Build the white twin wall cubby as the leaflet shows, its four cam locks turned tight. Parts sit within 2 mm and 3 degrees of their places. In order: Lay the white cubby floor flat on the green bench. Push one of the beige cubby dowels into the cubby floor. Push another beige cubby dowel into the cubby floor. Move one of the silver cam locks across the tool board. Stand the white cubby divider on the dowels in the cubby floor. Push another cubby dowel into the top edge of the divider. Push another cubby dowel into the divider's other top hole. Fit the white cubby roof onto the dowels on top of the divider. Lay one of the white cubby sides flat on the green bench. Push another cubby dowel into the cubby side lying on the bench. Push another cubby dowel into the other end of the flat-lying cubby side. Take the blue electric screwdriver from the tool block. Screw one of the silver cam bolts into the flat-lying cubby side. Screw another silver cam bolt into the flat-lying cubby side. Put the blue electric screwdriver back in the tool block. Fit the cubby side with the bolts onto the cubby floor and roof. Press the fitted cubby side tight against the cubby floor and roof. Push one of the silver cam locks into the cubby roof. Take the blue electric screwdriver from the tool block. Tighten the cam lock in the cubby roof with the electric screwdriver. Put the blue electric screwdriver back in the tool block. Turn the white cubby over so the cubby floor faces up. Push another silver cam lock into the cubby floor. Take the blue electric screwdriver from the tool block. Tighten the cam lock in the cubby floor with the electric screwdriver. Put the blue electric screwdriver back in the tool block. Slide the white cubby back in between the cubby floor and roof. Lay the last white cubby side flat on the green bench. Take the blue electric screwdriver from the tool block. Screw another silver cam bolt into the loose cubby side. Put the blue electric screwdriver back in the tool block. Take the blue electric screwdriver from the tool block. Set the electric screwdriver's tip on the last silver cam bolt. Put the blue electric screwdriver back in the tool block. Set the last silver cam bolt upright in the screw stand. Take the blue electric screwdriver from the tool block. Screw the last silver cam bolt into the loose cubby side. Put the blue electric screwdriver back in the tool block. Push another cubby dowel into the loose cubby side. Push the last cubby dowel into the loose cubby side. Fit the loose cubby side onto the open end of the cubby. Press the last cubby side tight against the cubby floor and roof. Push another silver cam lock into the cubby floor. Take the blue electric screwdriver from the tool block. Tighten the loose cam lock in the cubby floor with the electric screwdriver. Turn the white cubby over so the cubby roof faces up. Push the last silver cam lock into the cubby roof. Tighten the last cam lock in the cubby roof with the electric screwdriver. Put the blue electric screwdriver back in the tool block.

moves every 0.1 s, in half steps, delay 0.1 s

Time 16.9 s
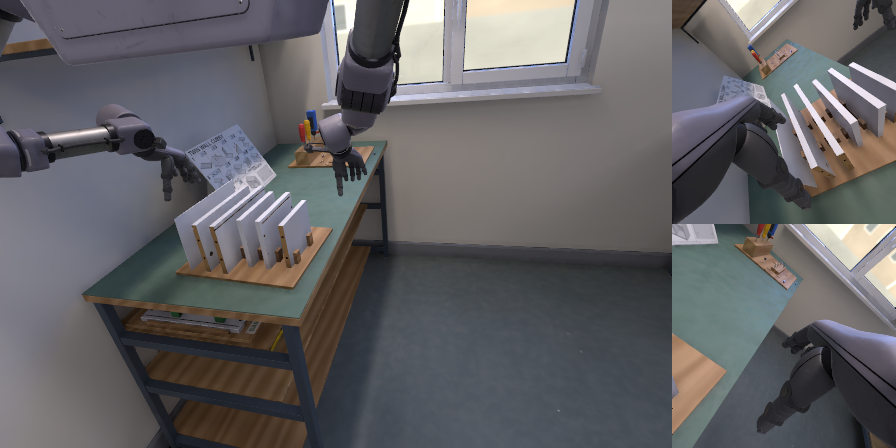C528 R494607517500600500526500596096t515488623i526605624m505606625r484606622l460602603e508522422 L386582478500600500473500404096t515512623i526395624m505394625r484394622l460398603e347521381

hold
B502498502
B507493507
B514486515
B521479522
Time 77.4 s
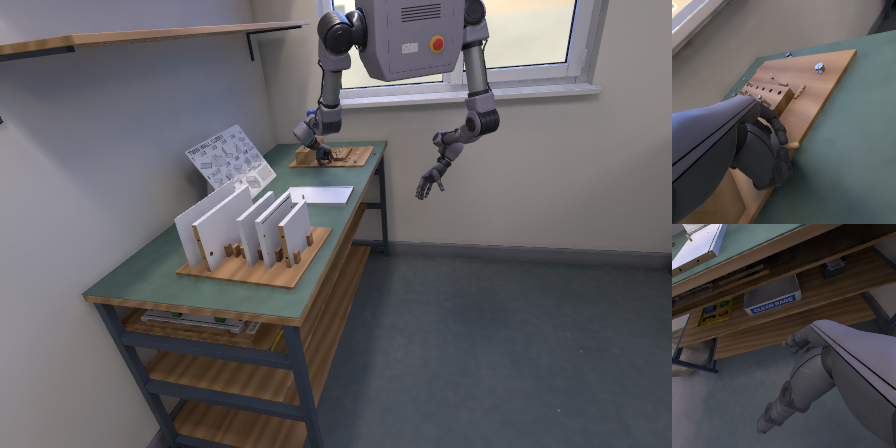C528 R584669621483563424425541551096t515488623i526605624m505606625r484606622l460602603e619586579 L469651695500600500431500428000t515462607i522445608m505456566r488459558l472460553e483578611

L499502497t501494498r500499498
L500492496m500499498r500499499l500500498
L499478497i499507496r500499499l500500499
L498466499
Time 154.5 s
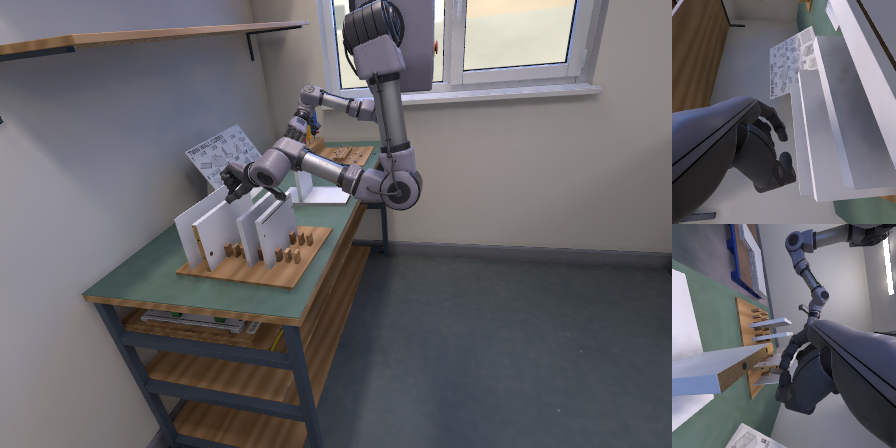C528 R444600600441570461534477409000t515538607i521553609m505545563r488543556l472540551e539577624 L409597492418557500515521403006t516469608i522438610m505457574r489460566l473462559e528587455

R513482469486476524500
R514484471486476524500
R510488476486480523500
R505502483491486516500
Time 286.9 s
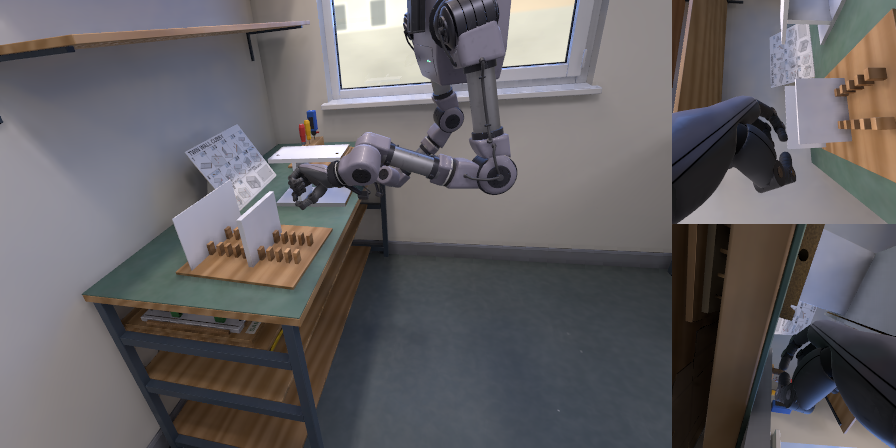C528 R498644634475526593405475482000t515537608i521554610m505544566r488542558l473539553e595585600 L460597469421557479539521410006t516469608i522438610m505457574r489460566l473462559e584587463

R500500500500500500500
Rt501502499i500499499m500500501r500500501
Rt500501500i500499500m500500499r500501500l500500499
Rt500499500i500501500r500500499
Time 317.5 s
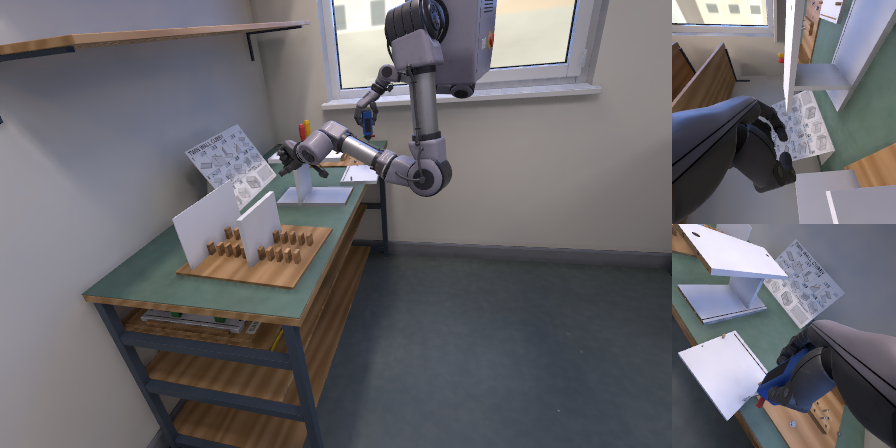C528 R523599670499600501401499485034t515520624i522569626m505570626r487568622l469563609e620564642 L443597537421557521489521403006t516469608i522438610m505457574r489460566l473462559e548587469

R500502500
R500502500
R500502500
hold
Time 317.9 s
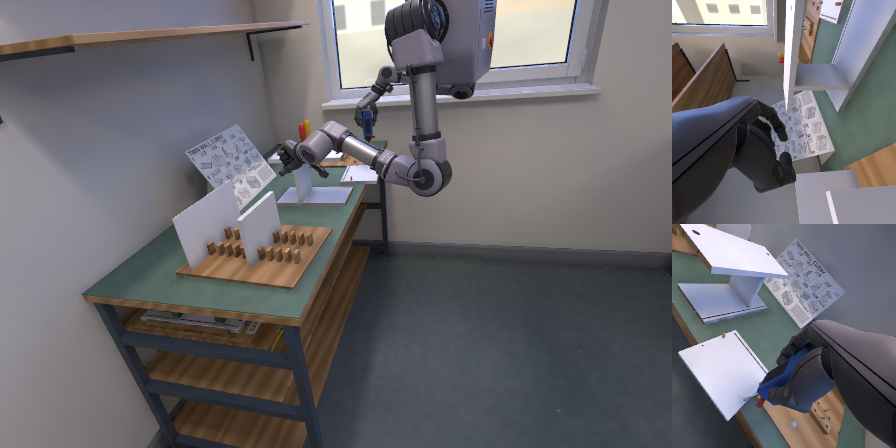C528 R523599670499600501401499485034t515520624i522569626m505570626r487568622l469563609e620564642 L443597537421557521489521403006t516469608i522438610m505457574r489460566l473462559e548587469

hold
R499498502
hold
hold
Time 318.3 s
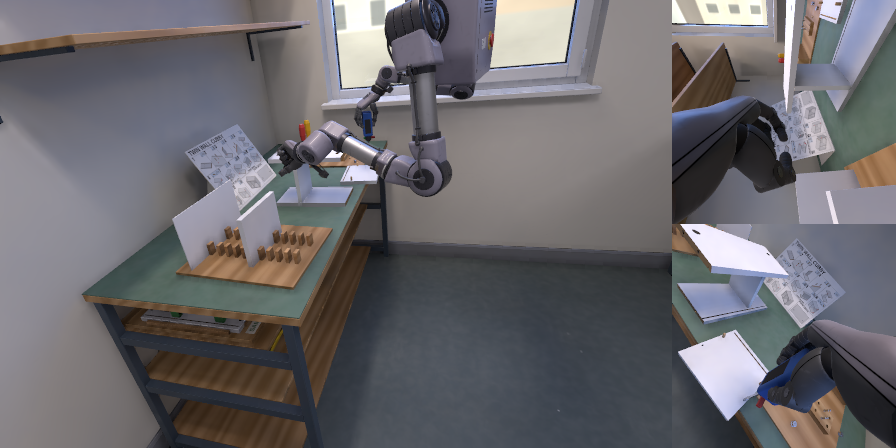C528 R523599670499600501401499485034t515520624i522569626m505570626r487568622l469563609e620564642 L443597537421557521489521403006t516469608i522438610m505457574r489460566l473462559e548587469

hold
hold
R498498499500516500500
R496498500500532500500
R496498500500538500500
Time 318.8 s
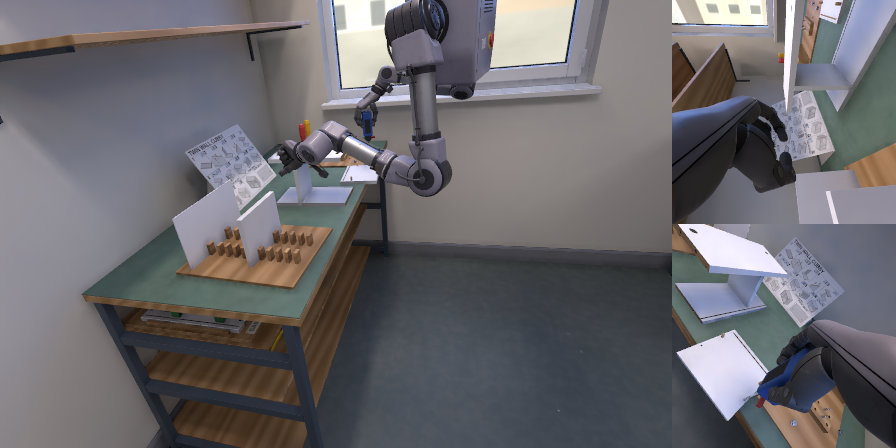C528 R523599670499600501400500493034t515520624i522569626m505570626r487568622l469563609e620566640 L443597537421557521489521403006t516469608i522438610m505457574r489460566l473462559e548587469

R496498500503536499500
R495498502503536499500
R496500500500536500500
R497498503500538500500
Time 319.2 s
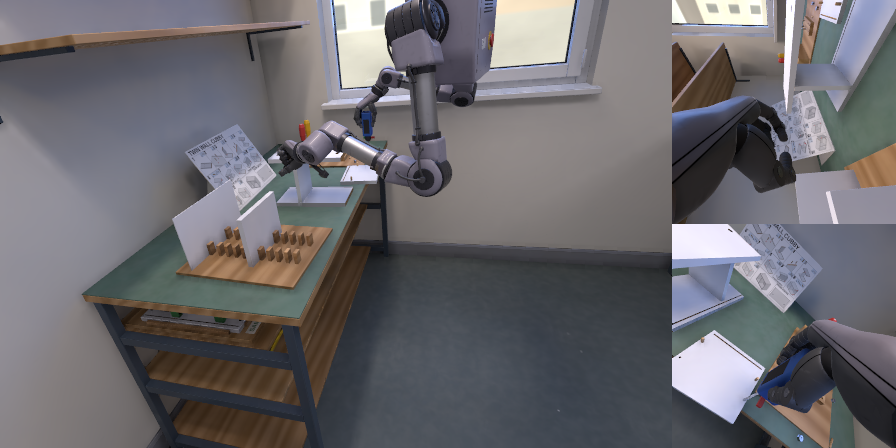C528 R522600670500600501402500520034t515520624i522569626m505570626r487568622l469563609e617572633 L443597537421557521489521403006t516469608i522438610m505457574r489460566l473462559e548587469

R497500503500538500500
R495500502500538500500
R497500501501536498500
R497500503503538499500
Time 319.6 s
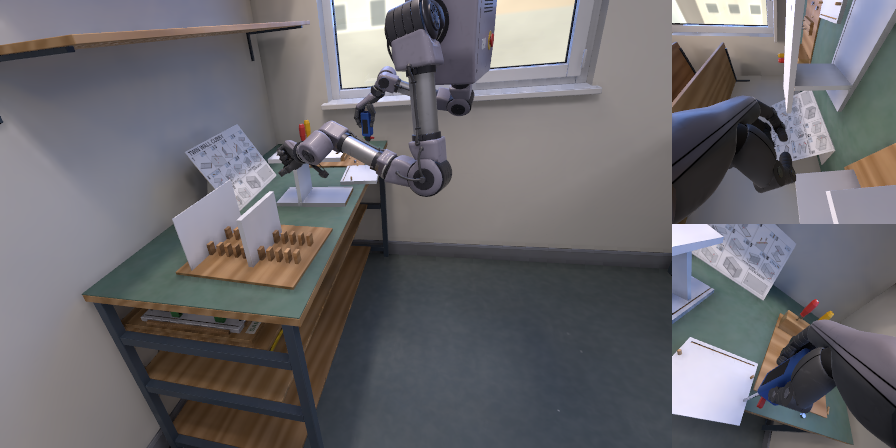C528 R521599671500600501412500547035t514520624i522569626m505570626r487569622l469563609e611579624 L443597537421557521489521403006t516469608i522438610m505457574r489460566l473462559e548587469

R497500503502538501500
R497500503500536500500
R498502504500534500500
R499502502501522498500
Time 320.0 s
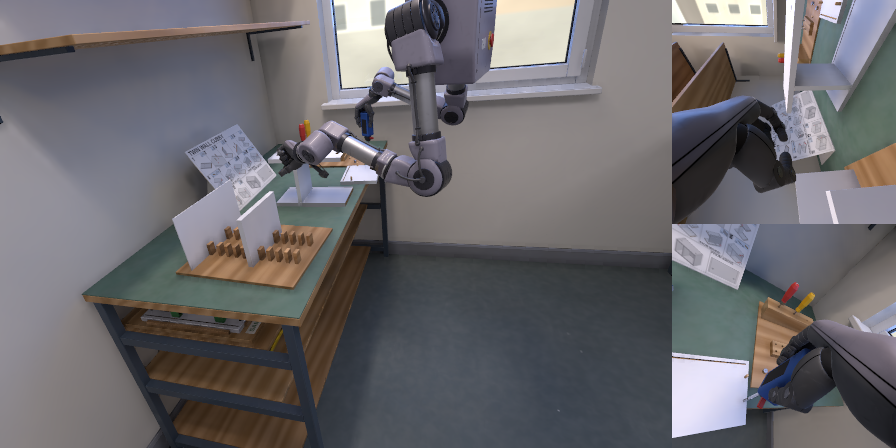C528 R521599671500600501427500569035t514520624i522569626m505570626r487569622l469563609e602584616 L443597537421557521489521403006t516469608i522438610m505457574r489460566l473462559e548587469

R500504500
hold
R503506499
R503508499
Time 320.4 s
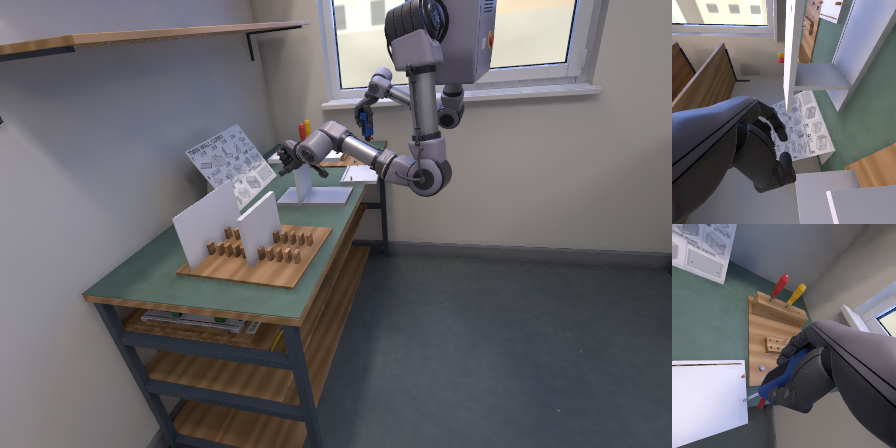C528 R521600671501600501432500573035t514520624i522569626m505570626r487569622l469563609e600585614 L443597537421557521489521403006t516469608i522438610m505457574r489460566l473462559e548587469

R503508499
hold
hold
hold
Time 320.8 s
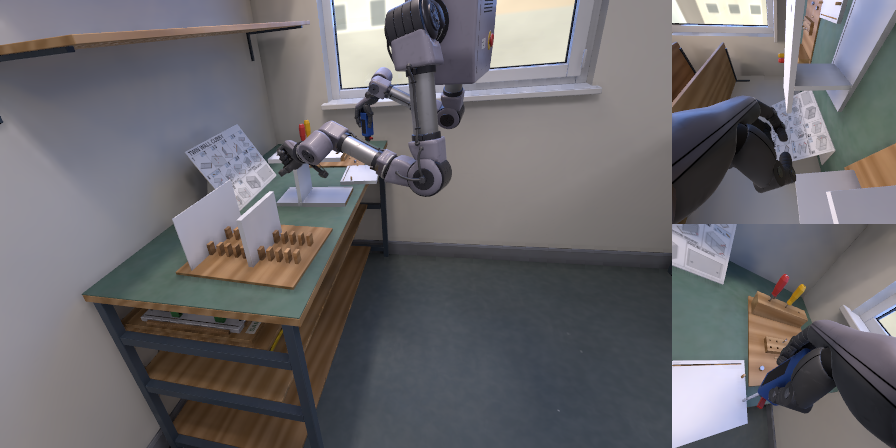C528 R521600671501600501432500573035t514520624i522569626m505570626r487569622l469563609e601585614 L443597537421557521489521403006t516469608i522438610m505457574r489460566l473462559e548587469

hold
hold
hold
Rt507541485i499478493r499494498
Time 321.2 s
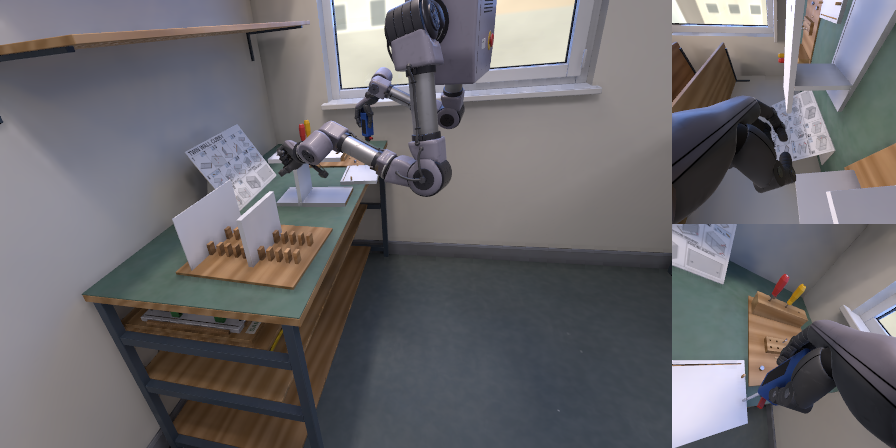C528 R521600671501600501432500573035t514520624i522569626m505570626r487569622l469563609e601585614 L443597537421557521489521403006t516469608i522438610m505457574r489460566l473462559e548587469

hold
hold
hold
hold
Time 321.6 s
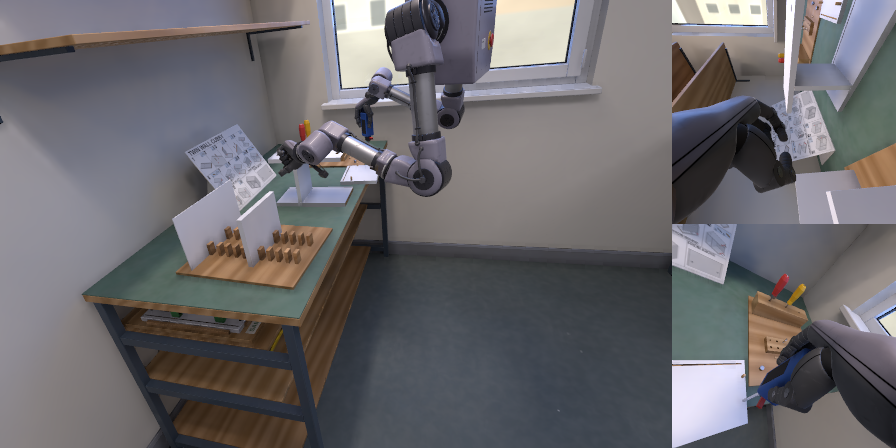C528 R521600671501600501432500573035t515520624i522569626m505570626r487568622l469563609e601585614 L443597537421557521489521403006t516469608i522438610m505457574r489460566l473462559e548587469

Rr499495499
hold
hold
hold
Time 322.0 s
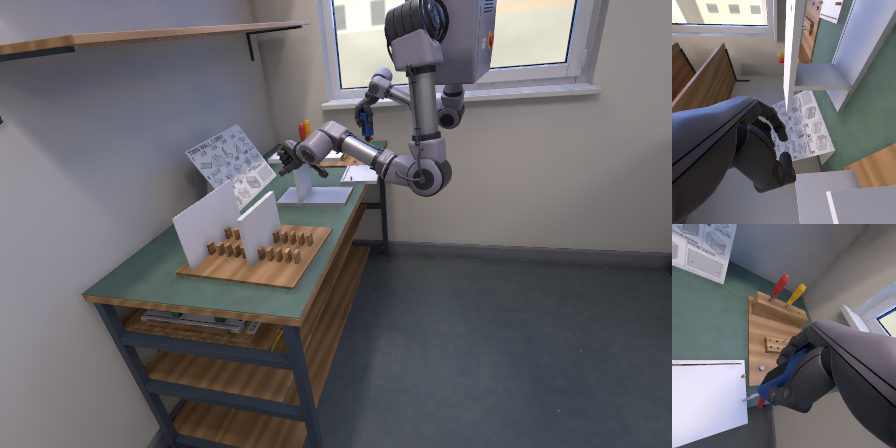C528 R521600671501600501432500573035t515520624i522569626m505570626r487568622l469563609e601585614 L443597537421557521489521403006t516469608i522438610m505457574r489460566l473462559e548587469

hold
hold
hold
hold
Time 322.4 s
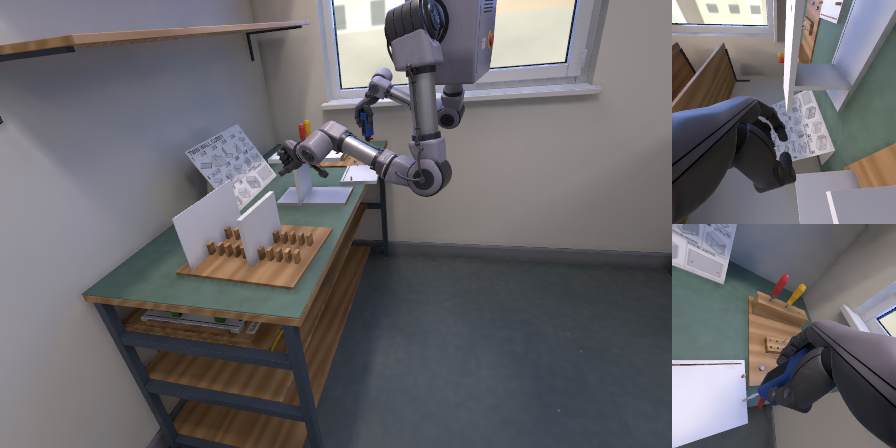C528 R521600671501600501432500573035t515520624i522569626m505570626r487568622l469563609e601585614 L443597537421557521489521403006t516469608i522438610m505457574r489460566l473462559e548587469

hold
hold
hold
hold
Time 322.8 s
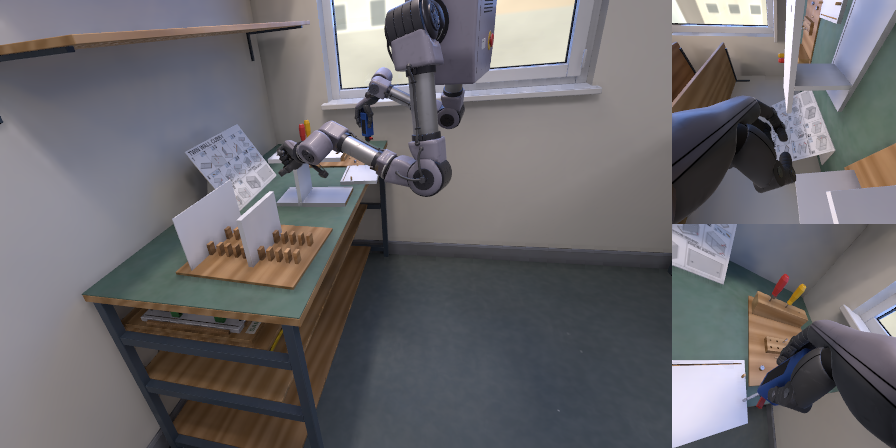C528 R521600671501600501432500573035t515520624i522569626m505570626r487568622l469563609e601585614 L443597537421557521489521403006t516469608i522438610m505457574r489460566l473462559e548587469

hold
R503510499
R503514497
R503518497
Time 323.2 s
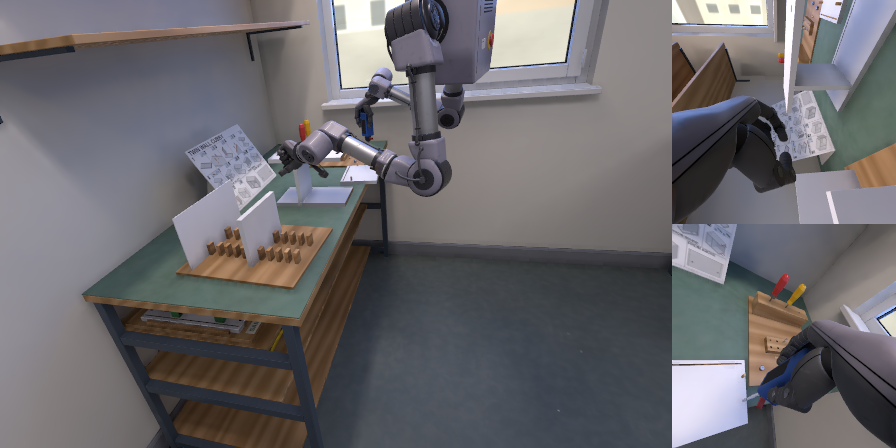C528 R521600671501600501432499573035t515520624i522569626m505570626r487568622l469563609e601585614 L443597537421557521489521403006t516469608i522438610m505457574r489460566l473462559e548587469

R503520497
hold
R506520496r499495499
R506522496t504541484i498477492m500487495r500494498
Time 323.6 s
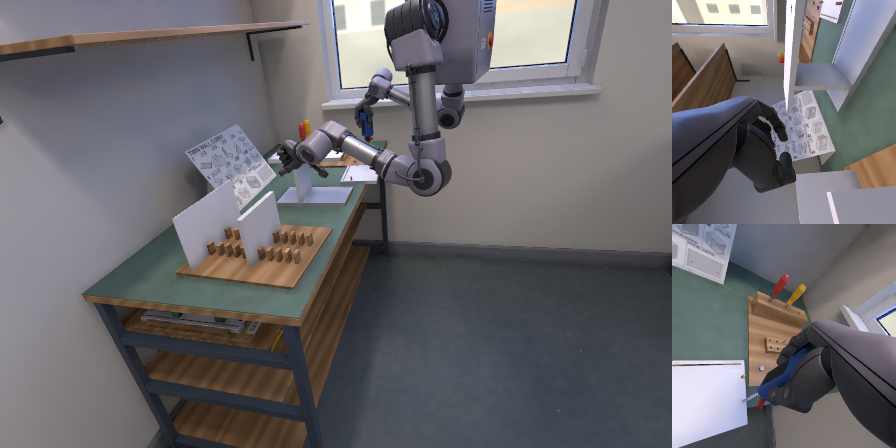C528 R521600672501600502432499573035t515520624i522569626m505570626r487568622l469563609e601585614 L443597537421557521489521403006t516469608i522438610m505457574r489460566l473462559e548587469

hold
hold
hold
R504520495m500487496r500494498
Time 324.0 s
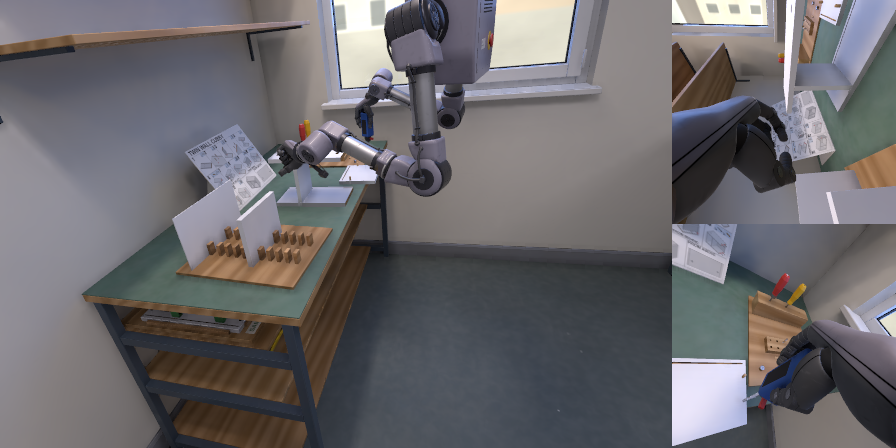C528 R521601672501600502432499573035t511519624i522568625m505570625r487570622l469563609e601585614 L443597537421557521489521403006t516469608i522438610m505457574r489460566l473462559e548587469

R504520495
R504520495
hold
R506520496t511541485i498479493r500494498
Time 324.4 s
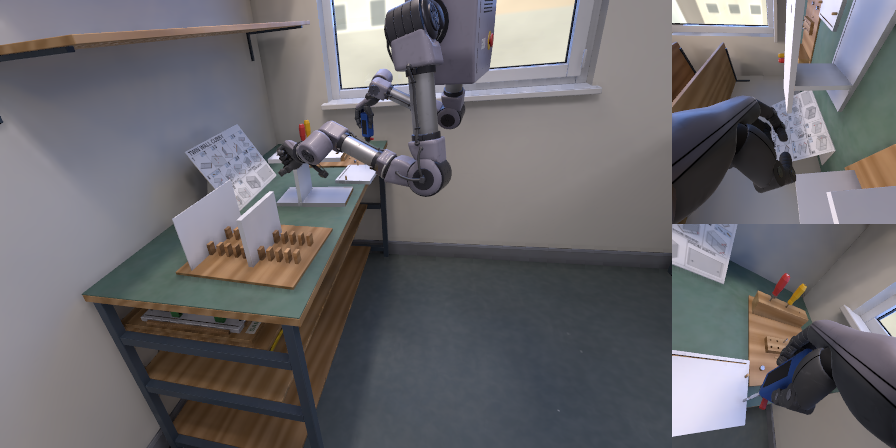C528 R521601671501600502432499573034t509520624i522568625m505570625r487571622l469563609e601585613 L443597537421557521489521403006t516469608i522438610m505457574r489460566l473462559e548587469

R506520496
R504522495t509541485
Rr500495499
R504520495498502499500
